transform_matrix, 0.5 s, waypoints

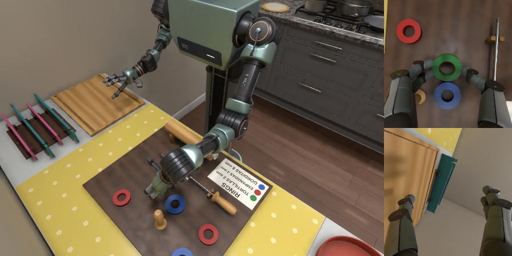R 391 -321 127, 97 -13 -22, 25 39 89, 126, tips 0 -75 146, 12 74 147, -12 74 147. L 583 195 67, 0 -42 -91, -100 2 -1, 50, tips 0 33 145, 12 -34 146, -12 -34 147. Base. Camera 814 541 767, -53 -45 -72, -64 77 -1
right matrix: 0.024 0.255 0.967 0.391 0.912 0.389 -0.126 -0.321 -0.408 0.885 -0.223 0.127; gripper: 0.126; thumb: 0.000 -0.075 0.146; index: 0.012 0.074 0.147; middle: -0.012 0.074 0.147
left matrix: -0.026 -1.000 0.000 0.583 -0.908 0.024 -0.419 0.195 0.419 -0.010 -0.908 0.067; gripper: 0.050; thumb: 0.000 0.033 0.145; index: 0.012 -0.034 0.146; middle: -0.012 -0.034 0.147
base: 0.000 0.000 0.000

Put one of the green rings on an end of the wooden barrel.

right matrix: 0.025 0.255 0.967 0.391 0.912 0.390 -0.126 -0.321 -0.409 0.885 -0.223 0.127
left matrix: -0.009 -1.000 -0.008 0.484 -0.508 0.011 -0.862 0.222 0.862 -0.004 -0.508 0.104; gripper: 0.035; thumb: 0.000 0.017 0.141; index: 0.012 -0.019 0.144; middle: -0.012 -0.020 0.144
